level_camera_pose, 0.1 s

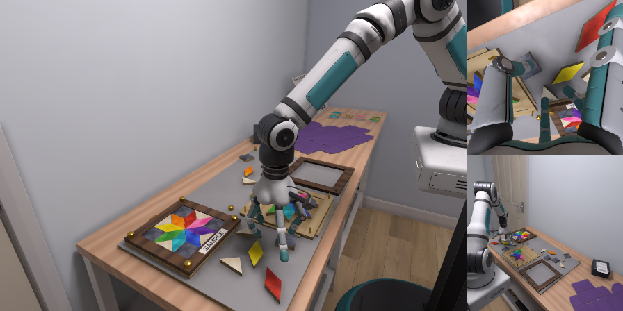R 87 439 554, 0 100 1, -97 0 26, 71, tips 0 -43 147, 111 -36 131, 25 35 147, -26 35 147, -111 -36 131. Base. Camera 520, -1 40 92, 100 3 0
R522610388500600501403500526071t500500500i500500500m500500500r500500500l500500500 B500500500

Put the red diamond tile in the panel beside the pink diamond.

R519611372500600500401500487071i501500499l499500499
